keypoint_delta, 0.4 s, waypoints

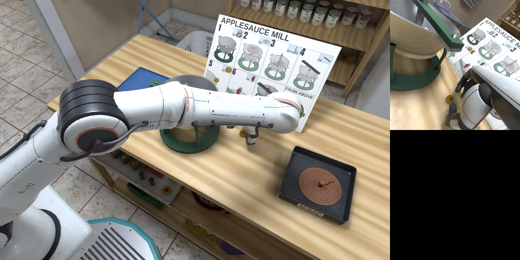R 157 707 536, -1 100 3, -6 -3 100, 20, tips 24 38 155, 24 96 156, 9 62 105, -14 57 94, -30 56 85. Base. Camera 729, -3 79 61, 100 3 0

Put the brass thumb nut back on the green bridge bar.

R495509501500499505500500496t500500500i500500501m500500500r500500501l500500501 B500500500
